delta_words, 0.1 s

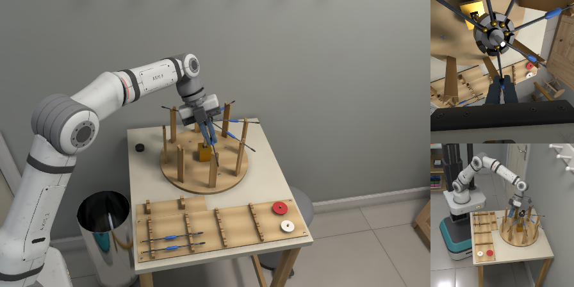R 35 712 771, 39 87 -29, 92 -36 15, 7. Camera 880, 4 69 73, 100 -6 0

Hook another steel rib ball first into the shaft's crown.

R down 3 away 1 tipaway 3 close 7
